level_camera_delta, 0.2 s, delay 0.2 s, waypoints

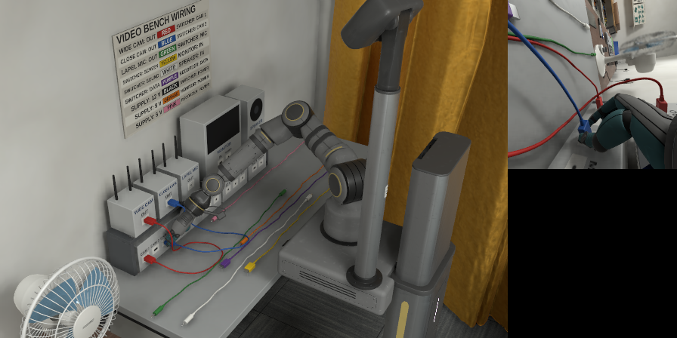R -247 1129 1442, -48 85 21, -45 -4 -89, 7, tips 13 25 104, 14 50 106, 5 38 53. Base. Camera 1174, 0 52 85, 100 0 0

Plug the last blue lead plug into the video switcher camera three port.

R500500502500502501501t500499500i500501500m500500500 B500501500
